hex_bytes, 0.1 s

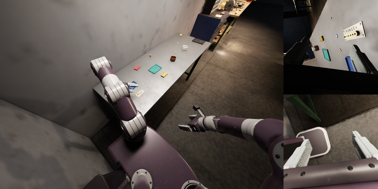R 286 599 206, -26 90 35, 80 0 60, 94. L -69 659 536, 84 44 30, -49 87 10, 94. Camera 768, 0 82 58, 100 0 0

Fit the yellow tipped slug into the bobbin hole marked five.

80080080080080080000077A83688E7F8898A37000
